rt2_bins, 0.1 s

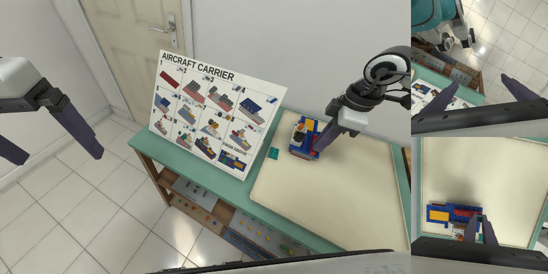R 423 -393 82, 0 0 -100, -83 56 0, 15. L 340 250 244, 0 0 -100, 0 100 0, 128. Base. Camera 146 -7 496, 64 -6 -77, -9 -100 0

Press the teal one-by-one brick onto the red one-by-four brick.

0 128 128 127 128 128 128 254 128 128 128 128 128 128 0 128 128 128
